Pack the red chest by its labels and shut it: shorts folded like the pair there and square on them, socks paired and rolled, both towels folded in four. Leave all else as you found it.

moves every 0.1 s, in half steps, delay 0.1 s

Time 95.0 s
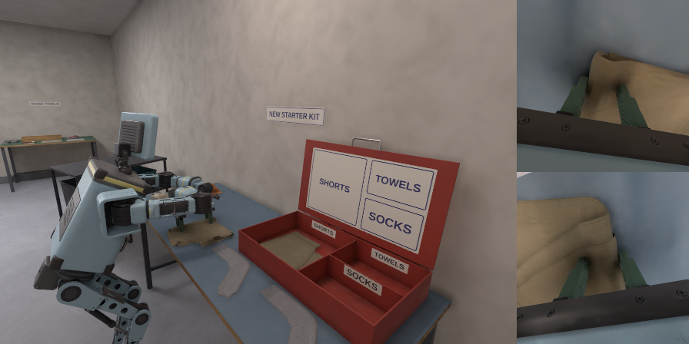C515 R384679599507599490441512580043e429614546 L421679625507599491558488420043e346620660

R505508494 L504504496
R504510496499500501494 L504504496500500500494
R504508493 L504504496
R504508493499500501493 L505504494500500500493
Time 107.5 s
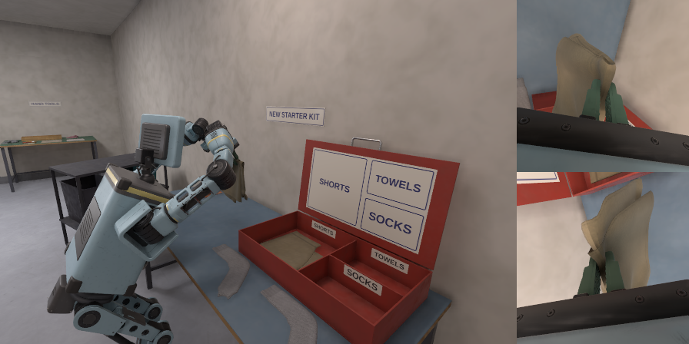C515 R473573580544584532432555451009e460565500 L446573617544584532568445549009e361564634

B510461500
B510461500
B510460500
B510460500
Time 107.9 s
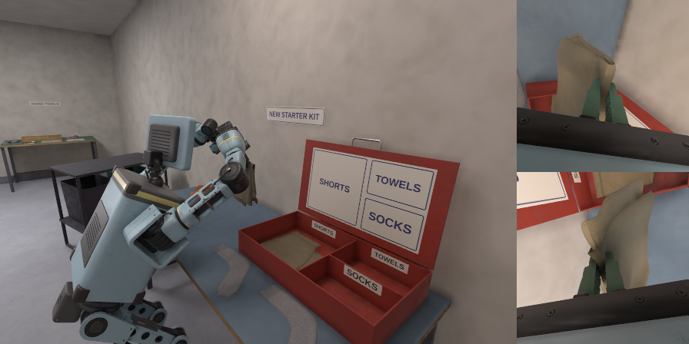C515 R487573569544584532432554451009e474565488 L460573606544584532568446549009e375564622

B510461500
B510461499
B510461499
B510462500
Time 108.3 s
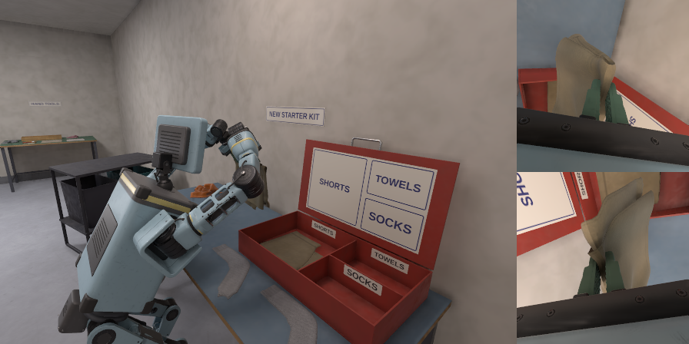C515 R501573557544584532432554451009e488565476 L474573594544584532568446549009e389564611

B510463500
B509463500
B509464500
B509465500
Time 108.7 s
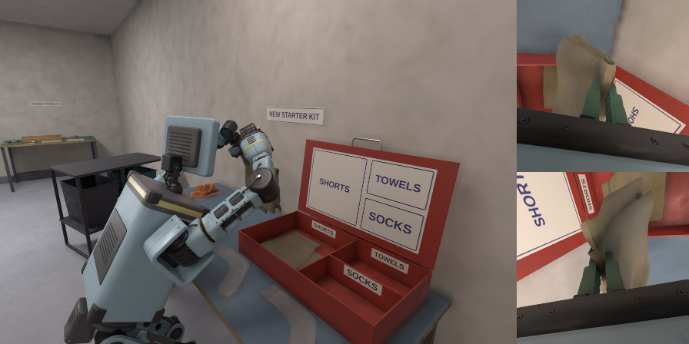C515 R514573546544584532432554451009e501565465 L487573583544584532568446549009e402564600

B509466500
B508468500
B508469500
B508471499
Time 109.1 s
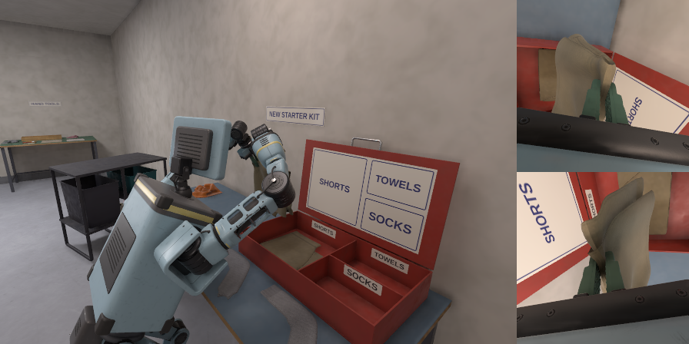C515 R526573537544584532432554451009e513565456 L499573574544584532568446549009e414564590

B507473499
B506474500
B506475500
B506478500
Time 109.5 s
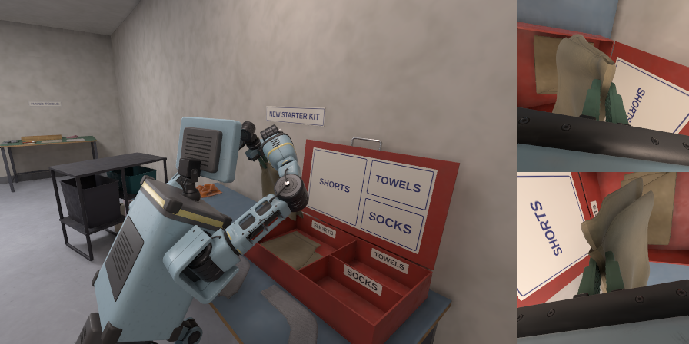C515 R536573529544584532432554451009e523565447 L509573565544584532568446549009e424564582

B505480500
B505482500
B504484500
B504486500
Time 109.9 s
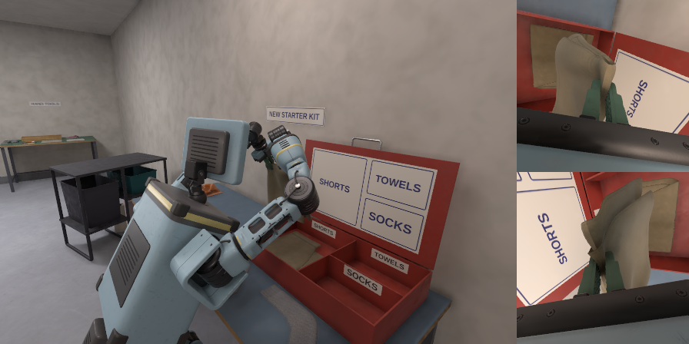C515 R543573523544584532432554451009e530565441 L516573560544584532568446549009e432564576

B503488500
B502490500
B502493500
B501496500
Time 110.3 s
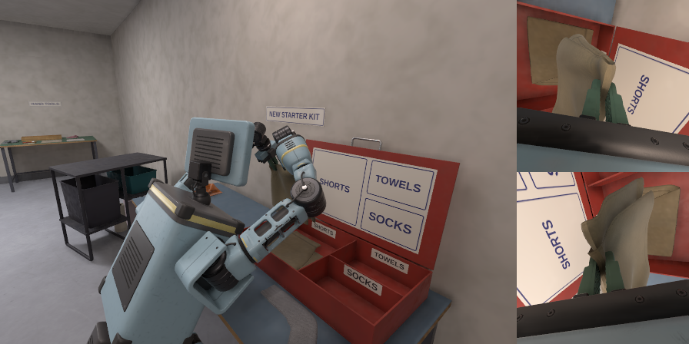C515 R547573519544584532432554451009e535565437 L520573556544584532568446549009e436564572

hold
hold
hold
hold
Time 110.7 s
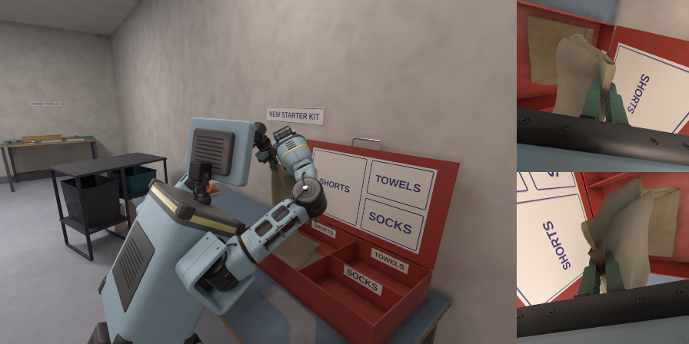C515 R547573519544584531432555451009e535565437 L520573556544584532568446549009e437564571

hold
hold
hold
hold
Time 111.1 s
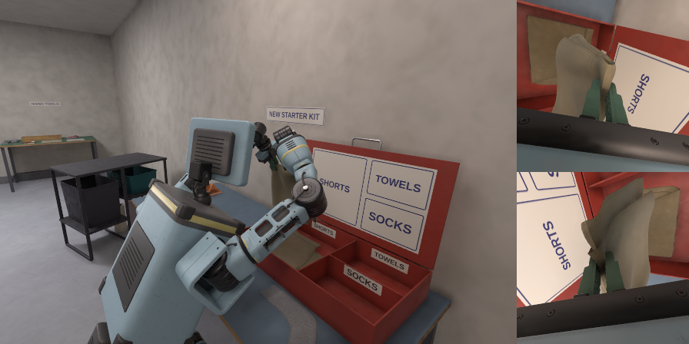C515 R547573519544584531432554451009e535565437 L520573556544584532568446549009e437564571

hold
hold
hold
hold
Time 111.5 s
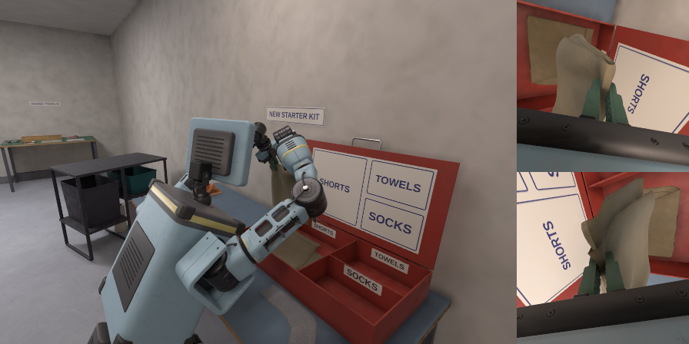C515 R547573519544584531432554451009e535565437 L520573556544584532568446549009e437564571

hold
R518510513 L518510513
R534522528 L534522528
R542530537501500499500 L542528537
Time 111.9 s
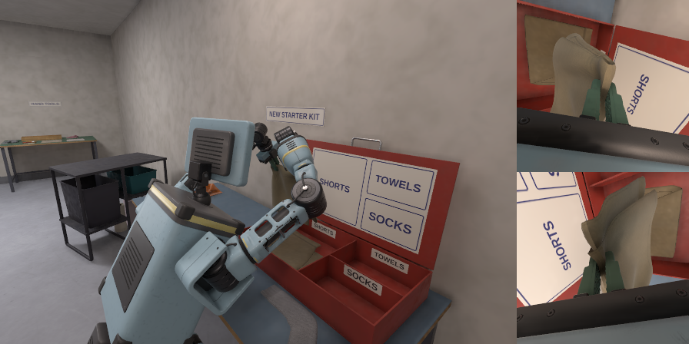C515 R549574521544584531432554451009e536565438 L522574558544584532568446549009e437565571

R542528537 L542528537501498499500
R540524534 L540526534
R538524532501498499500 L539524531
R540524534 L541524532500500497500
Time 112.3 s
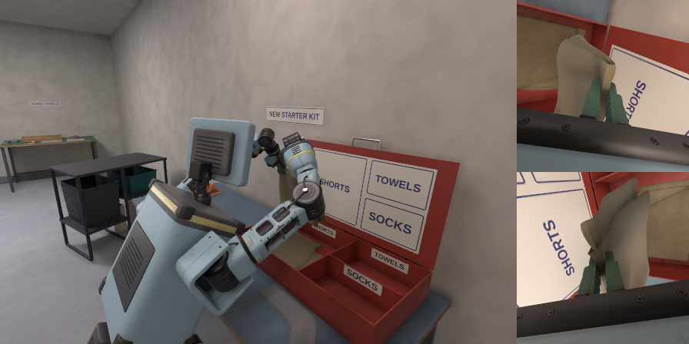C515 R559580529545584532432555451009e536570443 L532581566544584532568445549009e442569571

R542526534501500499500 L540526534
R540526534501500499500e494512524 L540526534501500499500e518512492
R538526532e495512523 L538528532e517510488
R531532526e501518517 L532534524e515518495
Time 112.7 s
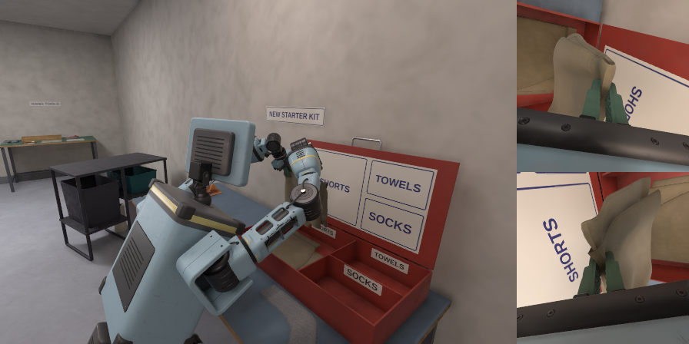C515 R568587536545583533433555451009e536573449 L541587573545583533567445549009e447573570

R523544519501500499500e509524508 L523544516
R519550515e511526502 L519550515
R520550513 L519548515
R520548513 L519550515
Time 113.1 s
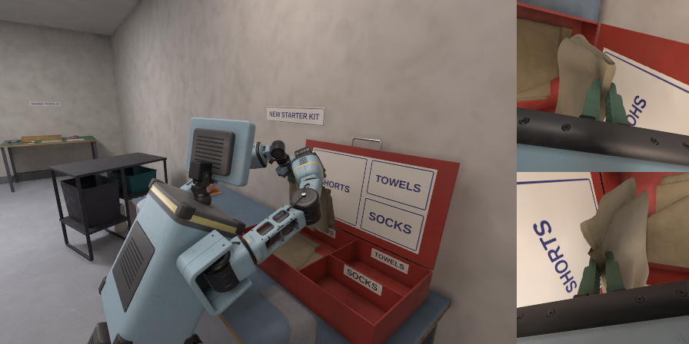C515 R573597541545583533433556451009e537578452 L546597578545583533567445549009e449578570

R519548515 L520548513
R519550515 L522550515
R519550515 L520548513
R513546509 L513546509
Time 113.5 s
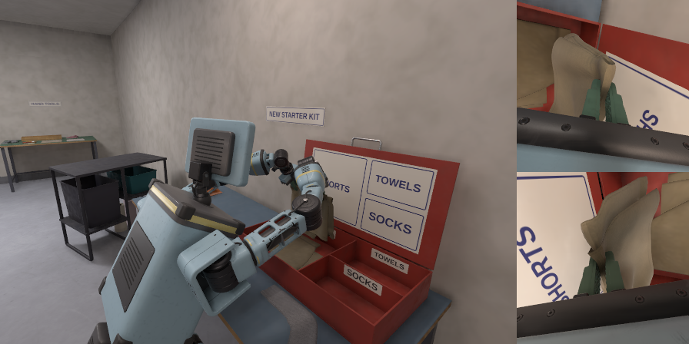C515 R577608544545583533433556451009e538584454 L551608581545583533567445549009e452584571

R507544504 L506544505
R506544503 L503544503e496514510
R503544503 L501544501
R499542499 L499542499
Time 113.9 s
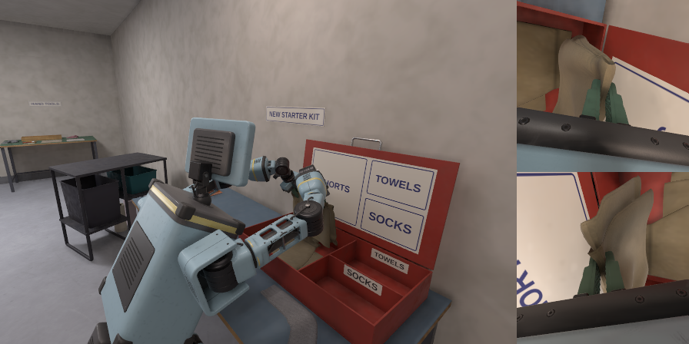C515 R579617545545583533433556451009e540590454 L552617582545583533567444549009e453589573

R493540496499500501500e509516487 L494542495
R490542493e509512487 L491540492499500501500
R491542492500500503500 L490540493
R491544492499500504500 L490544493497500503500
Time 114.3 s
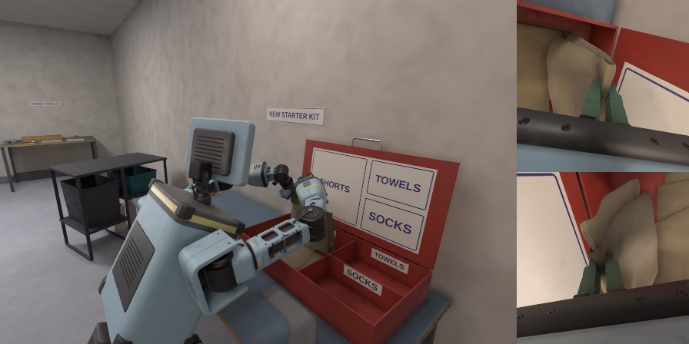C515 R578628544545583532433555451009e542594452 L551628581544583533567445549009e451593576

R490540493 L490540493
R490542493499500501500 L490542493499498501500
R490540493499498501500 L490540493497500503500
R484536488497500503500 L484534488497500503500
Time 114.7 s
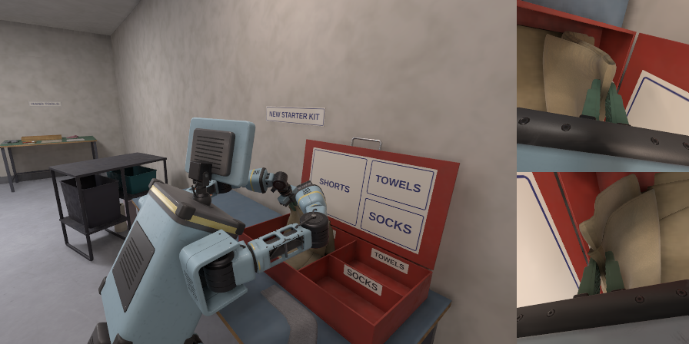C515 R576637543543584532432554450009e544598450 L549637580543585532568447550009e450597578

R480530484496500504500 L478528482497500503500
R475526483496500504500 L475524483497500503500
R474526481497500503500 L475526483496500504500
R477526481497500503500e506504484 L475528483496500504500e491506510
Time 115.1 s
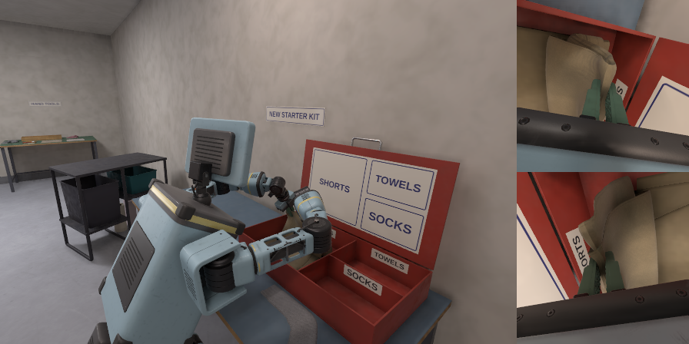C515 R571643539541586530430551449009e546601447 L544643576541586530569449551009e448600581

R477526481497500506500e505504486 L475526483496500504500e491500510
R475526483497500506500e505504488 L475526483499500504500
R475528483496500504500e505510488 L475526483499500504500
R475528483496500504500 L475526483496500504500
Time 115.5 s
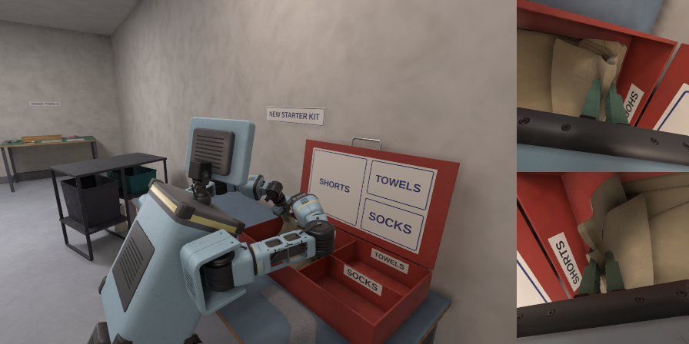C515 R566648536539588529429548448009e548603444 L539649573539588529571452552009e445601583

R475528483 L475526483496500504500
R477524481497500503500 L475524483497500503500
R477526481496500504500 L475528483496500504500
R474524481497500506500 L474526481496500504500
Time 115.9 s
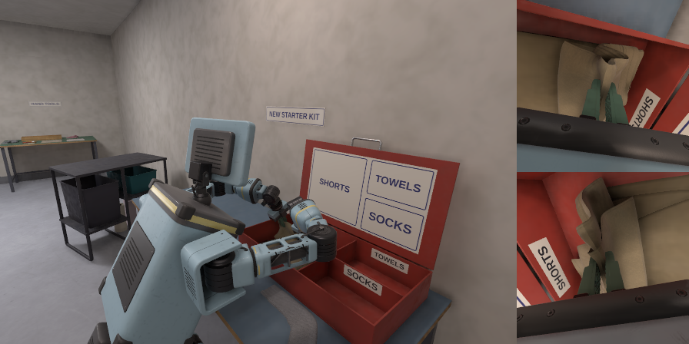C515 R560655531536589526428545447009e549605441 L533655568536589526572455553009e443604585

R471524479497500506500 L471524479497500506500
R471522479495500506500 L469522477496500507500
R471522479495500506500 L471522479495500506500
R471524479495500506500 L471522479495500506500
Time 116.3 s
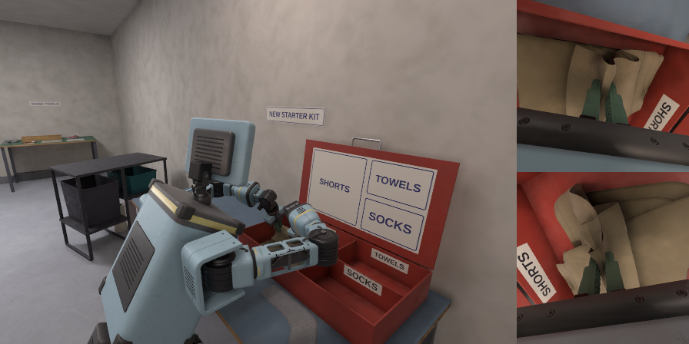C515 R554660527532592524426540446009e550608439 L527660563532592524574460554009e441606586

R471524479495500506500 L471522479496500507500
R469524477496500507500e502504491 L471522479496500507500e493502505
R472522480497500506500 L471522481496500504500
R483512489497500503500 L483512489497500503500
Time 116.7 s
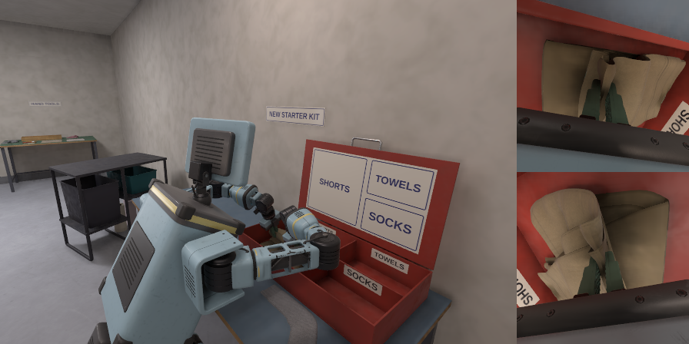C515 R548665522528594521424535445009e550610437 L521665559528594521575465555009e439608587

hold
R500500500
hold
L499500499
